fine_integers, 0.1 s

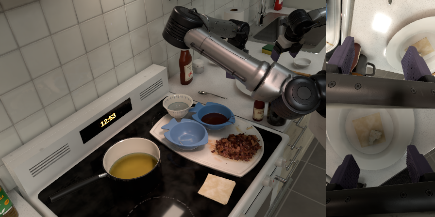R 509 48 1084, 33 8 -94, 23 -97 0, 80. L 454 275 1073, 0 0 -100, 82 -57 0, 80. Base. Camera -595 606 1677, 81 -1 -58, -9 -99 -10
50919,4755,108427,-30330,-3542,-5329,8012,45397,27510,107280,27822,14494,27,8037,0,0,0

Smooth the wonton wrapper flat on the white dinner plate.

done
